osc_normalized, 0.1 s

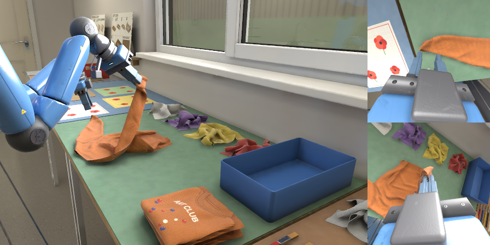R 528 -70 1036, 71 5 -70, 46 -78 42, 4. L 467 349 862, 25 0 -97, -41 -91 -11, 34. Base. Camera 140 -965 1209, 51 80 -32, 84 -54 0

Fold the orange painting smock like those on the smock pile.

[0.001, 0.100, -0.020, 0.003, 0.030, -0.002, 0.97, 0.000, 0.000, 0.000, 0.000, 0.000, 0.000, 0.27, 0.000, 0.000, 0.000]
